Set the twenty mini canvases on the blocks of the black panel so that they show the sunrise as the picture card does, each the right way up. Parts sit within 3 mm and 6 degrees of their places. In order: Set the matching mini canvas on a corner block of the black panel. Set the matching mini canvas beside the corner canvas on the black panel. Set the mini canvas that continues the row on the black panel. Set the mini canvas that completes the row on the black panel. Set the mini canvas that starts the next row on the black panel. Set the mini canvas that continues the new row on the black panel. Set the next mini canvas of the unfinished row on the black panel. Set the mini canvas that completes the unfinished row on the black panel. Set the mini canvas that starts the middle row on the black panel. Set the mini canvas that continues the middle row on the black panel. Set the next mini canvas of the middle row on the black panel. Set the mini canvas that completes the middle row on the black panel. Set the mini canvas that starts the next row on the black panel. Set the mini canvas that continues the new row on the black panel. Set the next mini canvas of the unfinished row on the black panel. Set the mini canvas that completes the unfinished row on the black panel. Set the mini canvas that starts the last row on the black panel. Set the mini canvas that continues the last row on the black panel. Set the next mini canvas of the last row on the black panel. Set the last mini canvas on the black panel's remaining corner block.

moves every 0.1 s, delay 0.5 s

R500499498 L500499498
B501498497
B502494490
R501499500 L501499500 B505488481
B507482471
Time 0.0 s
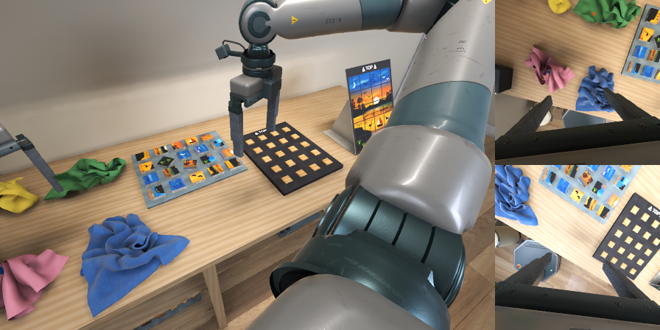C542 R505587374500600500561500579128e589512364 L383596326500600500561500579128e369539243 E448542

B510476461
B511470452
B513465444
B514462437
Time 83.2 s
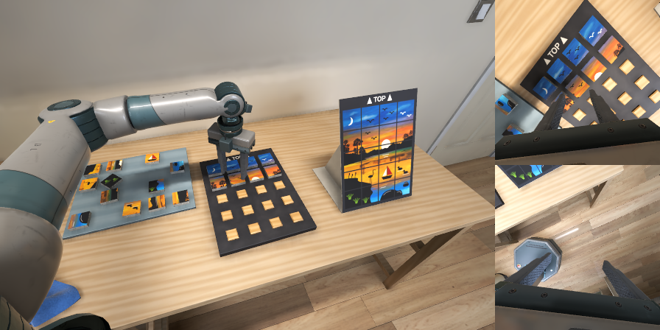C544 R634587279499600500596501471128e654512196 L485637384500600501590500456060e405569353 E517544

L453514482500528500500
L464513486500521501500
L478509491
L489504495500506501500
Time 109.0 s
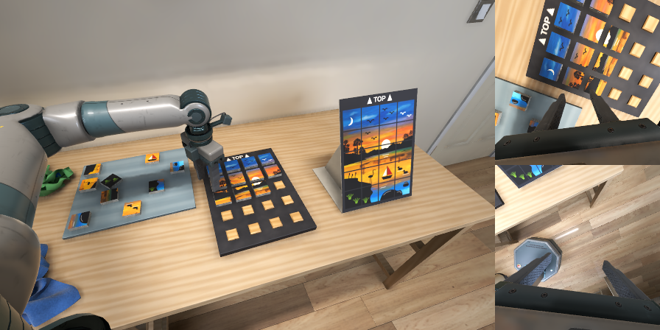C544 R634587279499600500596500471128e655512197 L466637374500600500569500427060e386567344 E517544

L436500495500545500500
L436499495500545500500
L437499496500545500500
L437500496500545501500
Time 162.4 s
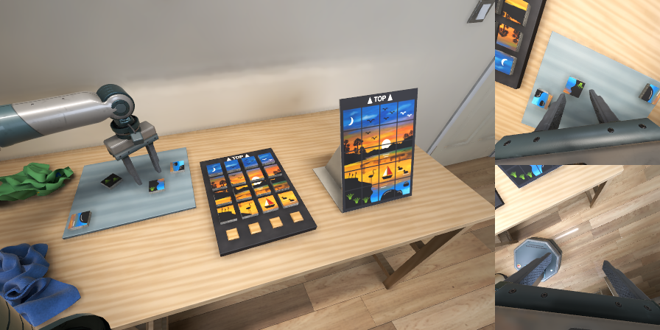C544 R634586279500600500596500471128e655511197 L416637382501600500436500423059e358560319 E517544

L475509502
hold
hold
hold
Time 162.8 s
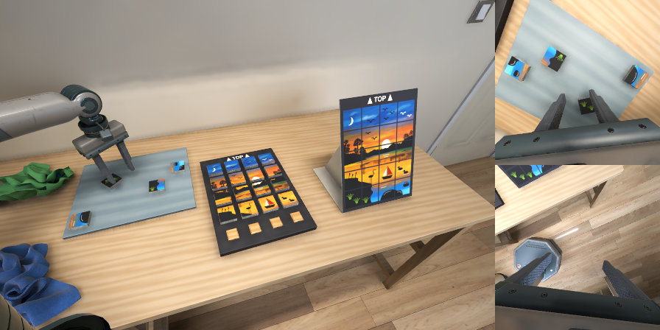C544 R635587279500600500596500471128e655511197 L392639385500600499445500416059e353558311 E517544

hold
hold
hold
hold
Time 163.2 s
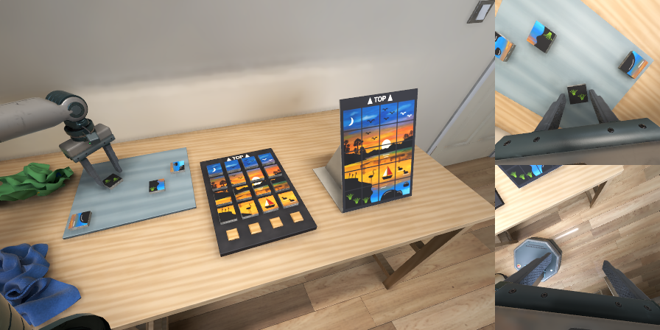C544 R635587279500600500596500471128e655511197 L382643386500600500449500414059e352558309 E517544

L501499499
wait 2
L500505500
L500511500
L500515499
L500514499
L500510499
L500506499
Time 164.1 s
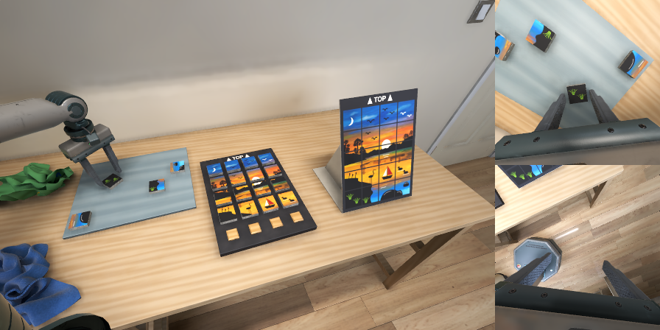C544 R635587279500600500596500471128e655511197 L382643386499600500450500414059e351558309 E517544

hold
L500501500500500499486
hold
L500499499
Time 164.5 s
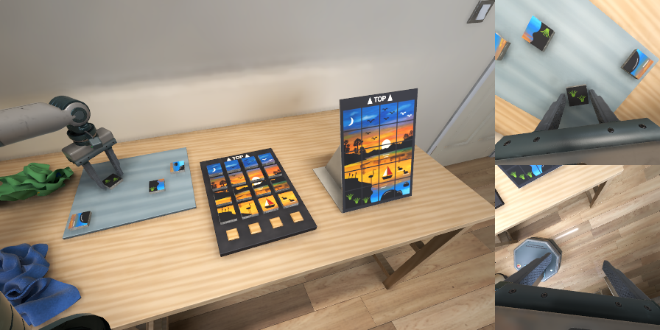C544 R635587279500600500596500471128e655511197 L382647386499600500450500414059e352559309 E517544

L500499499500500500494
L500497499
L500492499500500500493
L501485499500499500504
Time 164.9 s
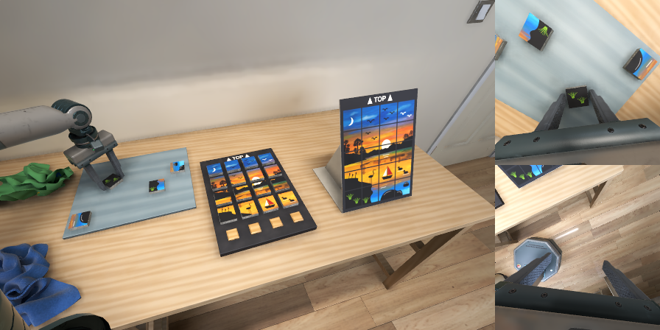C544 R635587279500600500596500471128e655511197 L382649386500600500450500414059e352560310 E517544

L504478497500497500500
L510474494500494500500
L522474488500486500500
L535476482500478500500
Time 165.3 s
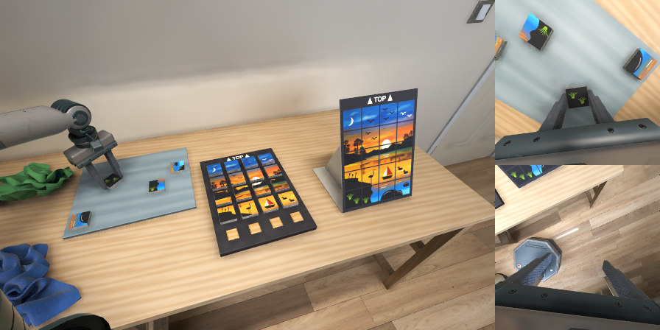C544 R635587279500600500596500471128e655511197 L382649386500600500450500414049e352560310 E517544

L549482477500469500500
L558489472500464500500
L563495469499460500500
L565497468499459500500
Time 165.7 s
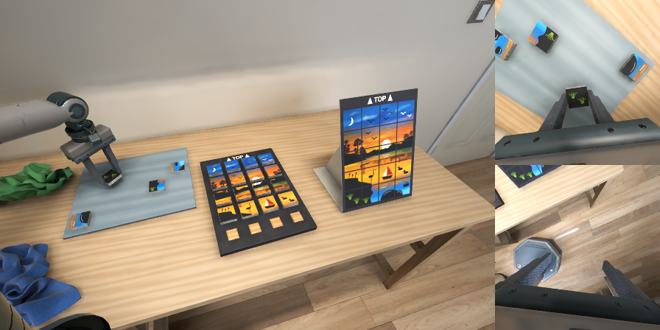C544 R635587279500600500596500471128e655511197 L384643386500600500453500412049e351559309 E517544

L565498467499458499500e512502519
L566499467500458499500
L565499467500458499500
L565500467499458499500
